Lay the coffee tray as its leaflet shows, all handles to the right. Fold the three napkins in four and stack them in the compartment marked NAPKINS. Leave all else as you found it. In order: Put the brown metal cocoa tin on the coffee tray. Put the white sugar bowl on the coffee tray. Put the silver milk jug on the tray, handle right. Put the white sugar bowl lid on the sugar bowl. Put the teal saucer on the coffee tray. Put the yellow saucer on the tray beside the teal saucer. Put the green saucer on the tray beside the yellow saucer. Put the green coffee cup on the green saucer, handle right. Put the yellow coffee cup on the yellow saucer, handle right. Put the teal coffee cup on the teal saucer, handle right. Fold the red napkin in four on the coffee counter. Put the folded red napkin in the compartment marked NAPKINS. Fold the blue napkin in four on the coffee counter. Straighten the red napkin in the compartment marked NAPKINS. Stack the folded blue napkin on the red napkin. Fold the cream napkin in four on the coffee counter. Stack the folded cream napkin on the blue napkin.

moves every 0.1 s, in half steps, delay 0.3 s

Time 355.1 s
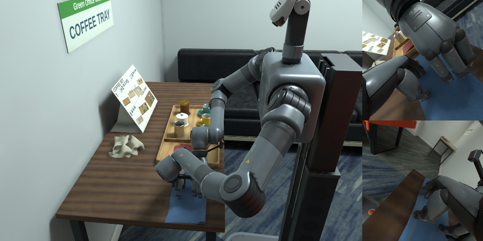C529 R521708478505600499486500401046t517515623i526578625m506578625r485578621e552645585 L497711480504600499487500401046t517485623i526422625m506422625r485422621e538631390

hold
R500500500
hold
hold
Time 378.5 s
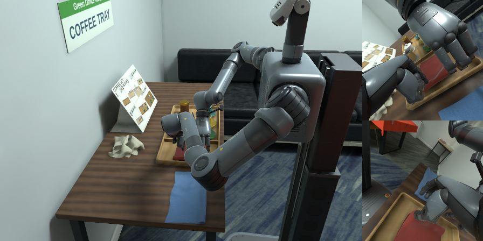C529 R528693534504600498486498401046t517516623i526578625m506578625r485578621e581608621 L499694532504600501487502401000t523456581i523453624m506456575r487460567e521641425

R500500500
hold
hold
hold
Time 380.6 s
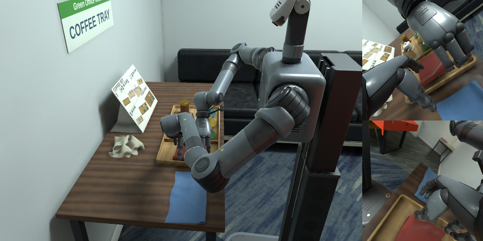C529 R529693532504600499486500401046t517516623i526578625m506578625r485578621e579610620 L499693528505600499487500401096t517512622i529399625m506397625r482396622e521640422

R497504468 L499502472t500484501i499509499m500512500r501511500
R495504456 L497504460t500489500m500512500r501511500
R493504446 L498504454i499506499m500512500r501512500
R491504439 L497504446i499510500m500512500r501511500
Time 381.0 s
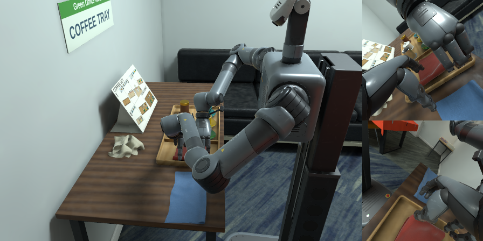C529 R528693530504600499486500401046t517516623i526578625m506578625r485578621e578611619 L499694527505600499487500401090t517509623i528404626m506401624r483400621e522640420

R491504437 L498504443t500497498i499512500m500505500r501511500
R491504437 L498504443500502500500t500491500i500505500m500505500r500505500
R493506438 L496506442t500496500m500501500r500504500
R493506438 L498504441t500496500i500502500m500503500r500502500e515478457
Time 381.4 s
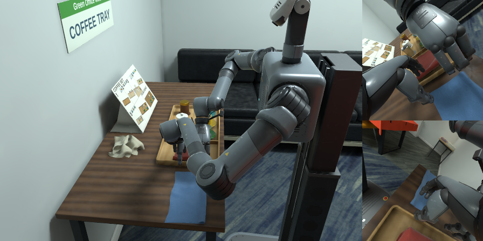C529 R527694519505600499486500401046t517516623i526578625m506578625r485578621e571620615 L498694517504600499487500401065t517497624i527414625m506416624r484414621e525639412

R493504436 L498504443
R491504437 L496504444t500495500m500502500
R491504439 L498506441t500495500
R491504439 L498506443t500497500i500502500m500501500
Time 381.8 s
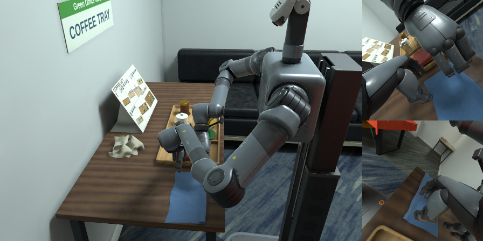C529 R525695505505600499486500401046t517516623i526578625m506578625r485578621e563629607 L498695504504600499486500401054t517491624i527420625m506420625r485421621e529635402

R493508438 L497510446t500494500i500504500m500502500
R493512438 L497516446t500499500i500499500m500501500
R492520444 L498526452i500498500m500499500
R494532452 L498538464m500499500
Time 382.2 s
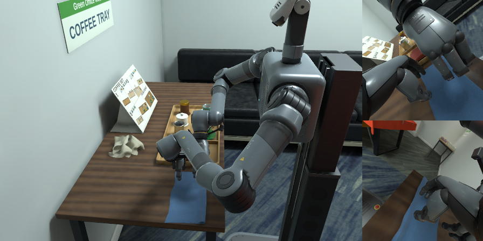C529 R523696491505600499486500401046t517516623i526578625m506578625r485578621e556637597 L497697491504600499486500401047t517486624i526422625m506422625r485421621e534631393

R497542468 L499544480
R498546486 L499544494
R500544498 L500536500
R500534502 L502528502
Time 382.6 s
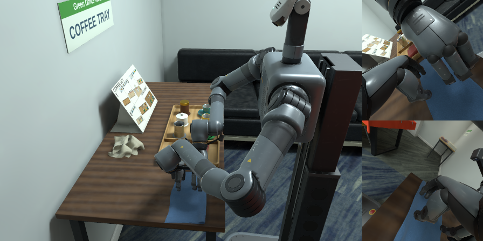C529 R521701479505600499486500401046t517516623i526578625m506578625r485578621e551643586 L497702481504600499486500401046t517485624i526422625m506422625r485421621e538630388

R500520500 L500518500
hold
hold
hold
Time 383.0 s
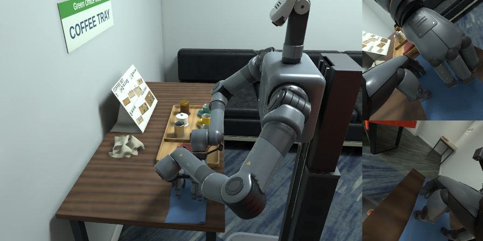C529 R521710477505600499486500401046t517516623i526578625m506578625r485578621e552646583 L497711480504600499486500401046t517485624i526422625m506422625r485421621e539633390

R500500502
hold
hold
R502502500 L500502500
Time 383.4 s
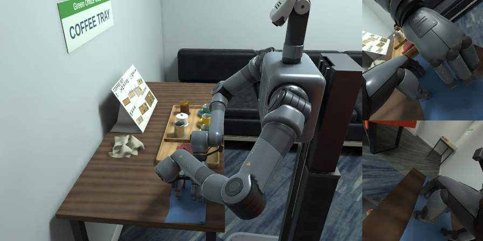C529 R521711477505600499486500401046t517516623i526578625m506578625r485578621e552647583 L497711480504600499486500401046t517485624i526422625m506422625r485421621e539633390

R502506500 L500506500
R500506500 L502506500
R500506500 L502506500
R500506500 L500506500
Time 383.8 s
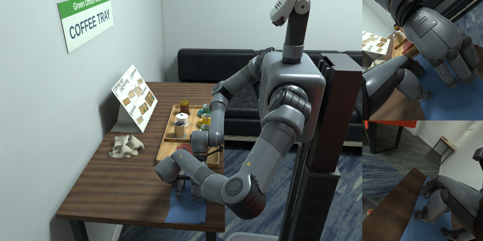C529 R521712477505600499486500401046t517516623i526578625m506578625r485578621e553647583 L497712480504600499486500401046t517485624i526422625m506422625r485421621e539633390

R500506500 L500508500
R500506500 L502506500
L502508500
R500506502
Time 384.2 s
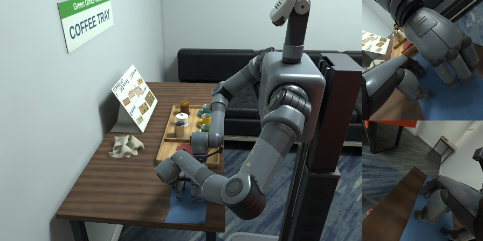C529 R521713477504600499486500401046t517516623i526578625m506578624r485578621e553647582 L497713480504600499486500401046t517485624i526422625m506422624r485421621e539634391

Rt500500501 Lt500499500
Rm500501501
Lm500498501
hold
Lt500498500
Rt500503500i500497500m500498501r500497500 Lt500496500i500503500m500501501r500503500
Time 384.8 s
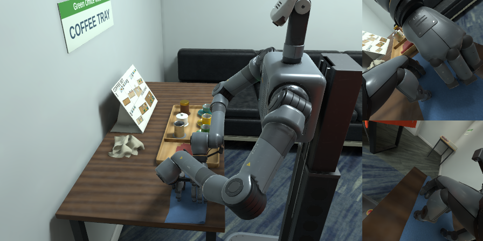C529 R521713477504600499486500401046t517516624i526578625m506578624r485578621e553647582 L497713480504600499486500401046t517485624i526422625m506423624r485421621e539634391

Rt500505500i499495500m500495500r500495500 Lt500494500i500505500m500504501r500505500
R500506502i499494500r500495500 Lr500505500
Rt500505500i499494500m500495500r500495500 Lt500495500i500505500m500504500r500505500
Rt500505500i499494500m500495500r500494500 Lt500496500i500505500m500505500r500505500
Rt500506500i499494500m500495500r501494500 Lt500496500i500505500r500505500
Rt501506500i499494500m500495500r501494500 Lt500495500i499505500m500504501r500505500
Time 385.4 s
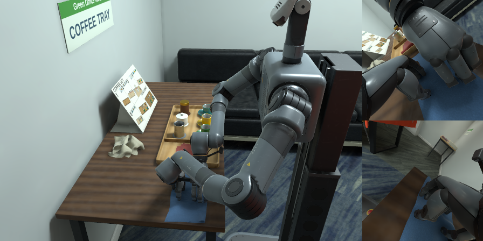C529 R521713477504600499486500401039t516518624i526573625m506573624r485574621e553647582 L497713480504600499486500401038t517481624i526427625m506426624r485426621e539635391

R500506500500498500500t501507499i499494499m500495500r501494500 Lt500495500i500505500m500504501r500505500
Rt501508499i499494499m500495500r501494500 Lt500495500i499505500m500504501r500505500
R498504500i499494500m500495500r501494500 Lt500494500i499506500m500505500r500505500
Rt500505500m500495500r501494500 Lt500494500i499506500m500505500r500505500
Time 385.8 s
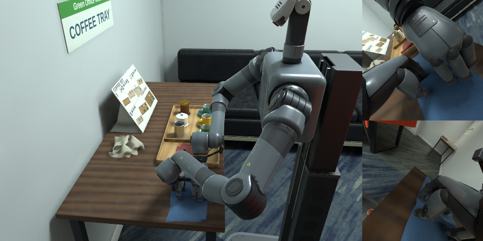C529 R521713477504600499486500401028t516521624i525565625m506567624r486566621e553647582 L497713480504600499486500401030t517478624i525432625m506431624r486433621e539634391

R500506500t500504500i500496500m500495500r501494500 L499506496t500494500i499506500m500505500r500505500
R500506502t500504500i499494500m500495500r501494499 Lt500493499i499506499m500505500r500505500
Rt500506500i499494500m500495500r501494499 Lt500493499i499507499m500505500r500506500
Ri499493499m500495500r501494500 Lt500494500m500504501r501506500
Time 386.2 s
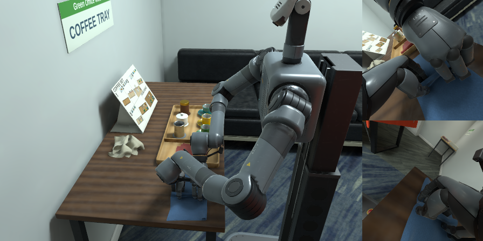C529 R521713477504600499487500401016t517528624i525559625m506561624r486559621e552647582 L497713480504600499486500401019t517474624i525439625m506437624r486439621e539634391

Rt500502500i499492499m500495500 L500508498t500495500i500505500m500504500r501506500
Ri500497499m500495500r500495500 Lt500499500i499505500m500505500r501506500
Rt501502499i500497499m500494500 L500508498i499506499m500505500r501506500
Rm500494500 Li499507498m500505500
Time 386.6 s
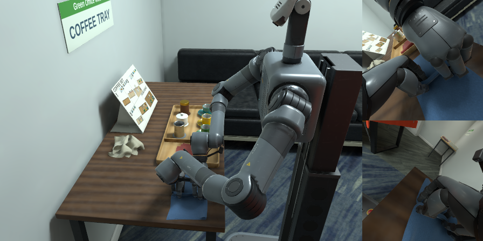C529 R521713477504600499487500401010t516529624i524556626m506556625r487552621e552647582 L497713480504600499486500401009t517469624i524445625m506442625r487446621e539634391

Rt501506499i500496499m500499499 Lt500494499i500504499m500501500
Rt502510498i499494498m500500499 Lt500490498i500505498m500501499r500501499
Rt502515497i499492497m500499498 Lt501485496i499507497m500502498
Rt503515497i499491497 Lt501485496i499508497
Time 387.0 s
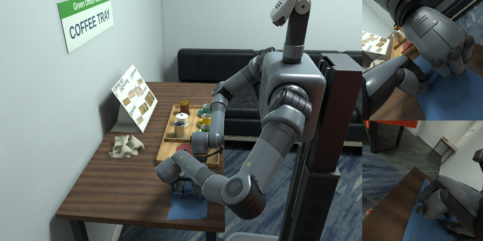C529 R521713477504600499487499401008t515528624i524554626m506550625r487548621e552647582 L497713480504600499486500401008t517471625i524448625m506446625r487452622e539635391

Rt503514497
Rm500498499
Lm500502500
R500506500
hold
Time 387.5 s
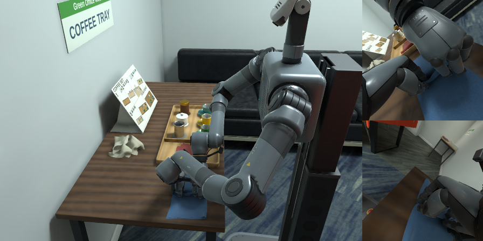C529 R521713477504600499487500401000t515534623i524551625m506551624r487548621e553647582 L497713480504600499486500401001t518465623i524449625m506446624r487453621e539635391

hold
L499508496
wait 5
R500508500
hold
R500506502
hold
Rt503510498
hold
hold
R500496500t503510497i499493498m500497500 L500496498
R500482500 L499484496
R498468500t502510497m500496499 L500468498
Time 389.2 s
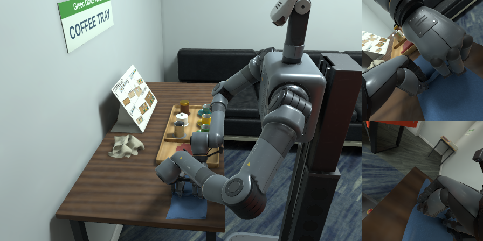C529 R521713477504600499487500401000t515534624i524551625m506551624r487548621e553647582 L497713480504600499486500401001t518465623i524449625m506447624r487452621e539635391

R500458500t502511497i499493497 L500458500
R500452500 L502452502
R500452500500502500500 L500452500
R500452500 L498452500
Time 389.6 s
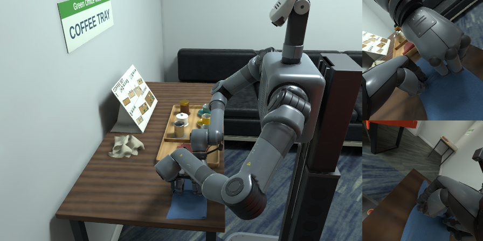C529 R521708477504600499487500401000t515534624i524550625m506550625r487548621e552646583 L497709480504600499486500401000t518464623i524448625m506446624r487452621e539633390

R498452500 L500452500
R498452500 L502450500
R500452500 L502450500
R500450500 L500452500
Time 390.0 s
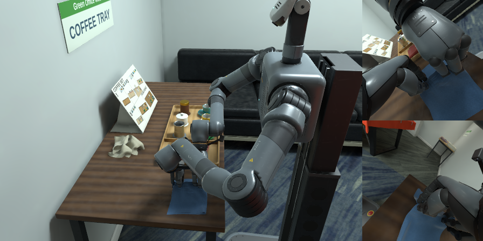C529 R521697477504600499486500401000t515535624i524551625m506550625r487548621e550643585 L497698480504600499486500401000t518464623i524448625m506446624r487453621e539628387

R500452500 L500452500
R500452500500500498500 L500452500
R500452502 L500452502
R499452508 L499452506
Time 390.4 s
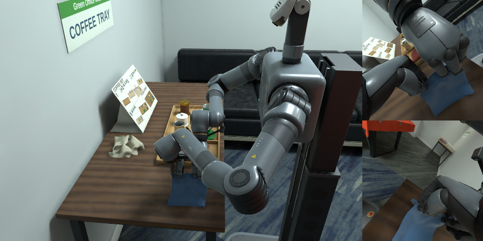C529 R521686477504600499486500401000t515535624i524551625m506550625r487548621e548639586 L497687480504600499486500401000t517464623i524448625m506446624r487453621e538623385

R500454514 L500454512
R500458522 L502458522
R501464528 L503464532
R502472536 L502472538
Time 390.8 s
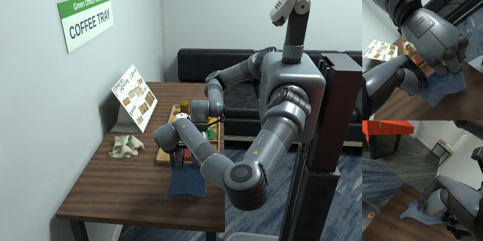C529 R521676478505600499486500401000t515535624i524551625m506550625r487548621e545635588 L497676481504600499486500401000t517464623i524448625m506446624r487453621e537619384

R502480544 L502480544
R502488548 L502488548e472510527
R504496548 L504494548e471508531
R504500548 L504498548
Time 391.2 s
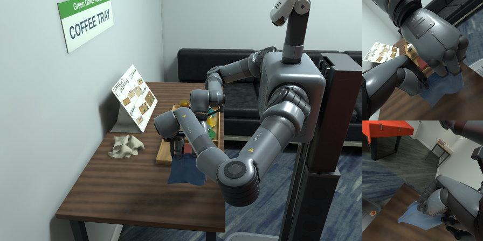C529 R521669485505600499486500401000t515535624i524551625m506550625r487548621e547630593 L497669488504600499486500401000t517464623i524448625m506446624r487453621e534618387

R503500550 L504500548
R502500548 L502500548
R502502548 L502500548
R505502550 L503500550
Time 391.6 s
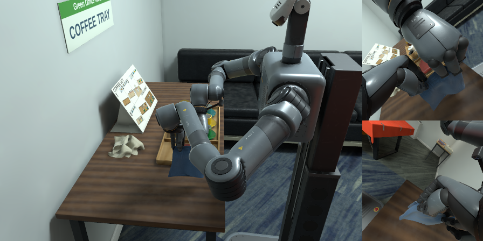C529 R522667496505600499486499401000t515535624i524551625m506550625r487548621e553626602 L498668499505600499486500401000t517464623i524448625m506446624r487453621e527621394

R505502550 L505502550
R502500548 L504500548
R502500548 L502500548
R504500544 L502500546
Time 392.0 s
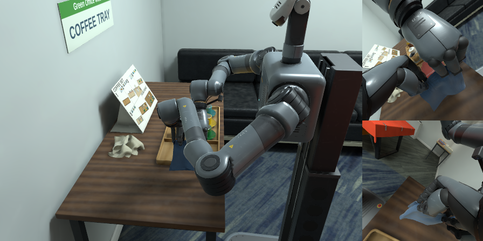C529 R522668507505600499486499401000t515535624i524551625m506550625r487548621e562622610 L499668510505600499486500401000t517464623i524448625m506446624r487453621e522624402

R503500540 L503502540
R501500532502500500500 L503500532
R502500524 L502498522
R502502512 L500500510
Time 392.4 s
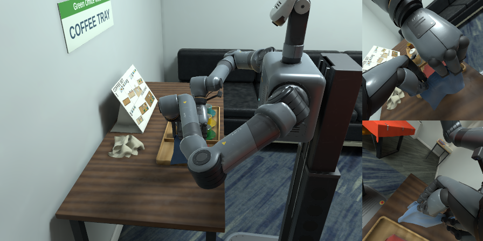C529 R523668517505600499486499401000t515535624i524551625m506550625r487548621e570616616 L499668520505600499486500401000t517464623i524448625m506446624r487453621e517627411

hold
L500500500
hold
R500498500
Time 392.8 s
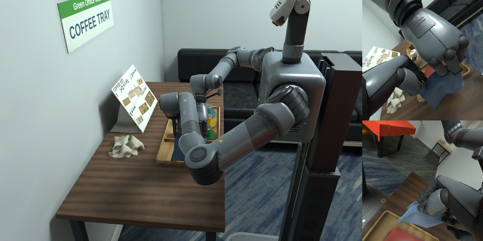C529 R523668521505600499486500401000t515535624i524551625m506550625r487548621e574613618 L499668524505600499486500401000t517464623i524448625m506446624r487453621e516627416

hold
R500500500
hold
hold
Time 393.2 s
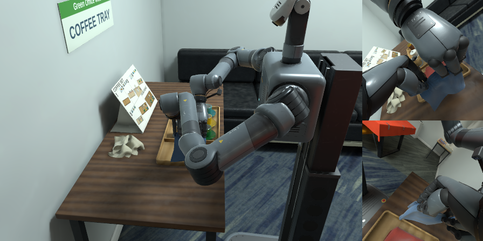C529 R523668521505600500486500401000t515535624i524551625m506550625r487548621e574613618 L499668524505600500486500401000t517464623i524448625m506446624r487453621e516628416

hold
hold
hold
hold
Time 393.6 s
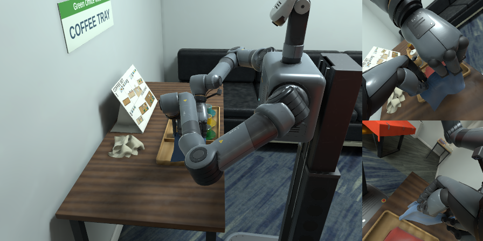C529 R523668521505600500486500401000t515535624i524551625m506550625r487548621e574613618 L499668524505600500486500401000t517464623i524448625m506446624r487453621e516628416

hold
hold
hold
hold
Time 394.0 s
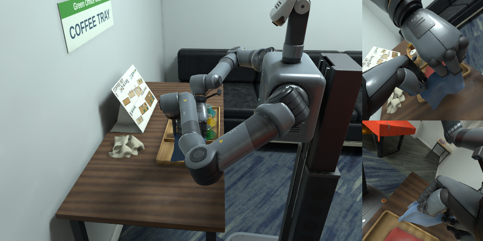C529 R523668521505600500486500401000t515535624i524551625m506550625r487548621e574613618 L499668524505600500486500401000t517464623i524448625m506446624r487453621e516628416

hold
hold
hold
hold
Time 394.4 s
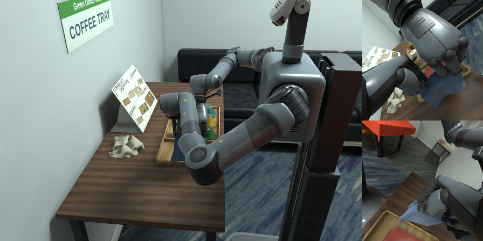C529 R523668521505600500486500401000t515535624i524551625m506550625r487548621e574613618 L499668524505600500486500401000t517464623i524448625m506446624r487453621e516628416

hold
R501502504 L501502504
R501506506 L501506508
R502510512 L502508512
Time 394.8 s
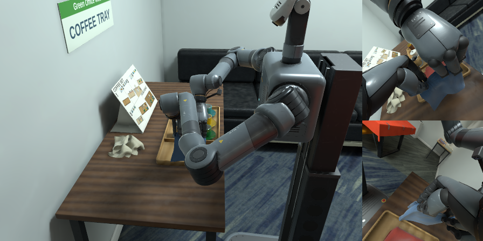C529 R523668521505600500486500401000t515535624i524551625m506550625r487548621e574613618 L499668524505600500486500401000t517464623i524448625m506446624r487453621e516628416

R503512516 L503510516
R501512518 L503512520
R501510518 L503512520
R503508520 L503510520
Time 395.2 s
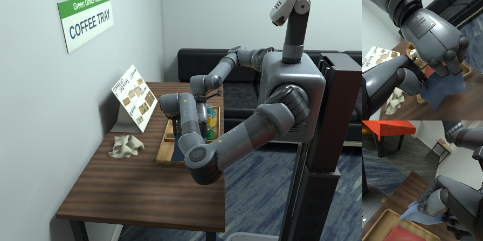C529 R524669523505600500486500401000t515535624i524551625m506550625r487548621e575613618 L500669526505600499486500401000t517464623i524448625m506446624r487453621e515628417

R504508522 L504506522
R504506522 L504506524
R504506526 L504506526
R505506528 L504504526
